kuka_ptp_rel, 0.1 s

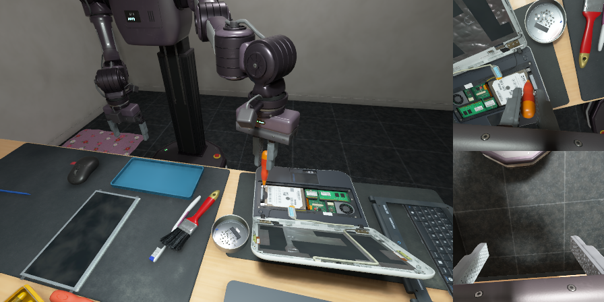R joints 14 -7 -37 91 11 -107 28, 442 32 770, 0 0 -100, 0 100 0, 110. L joints 73 23 7 18 36 -88 99, 655 534 905, 6 3 -100, -37 -93 -5, 17. Torso joints 681. Camera 1023 550 1227, -75 -20 -63, -23 97 -4

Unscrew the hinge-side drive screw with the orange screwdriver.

L: GRIP(0.3)
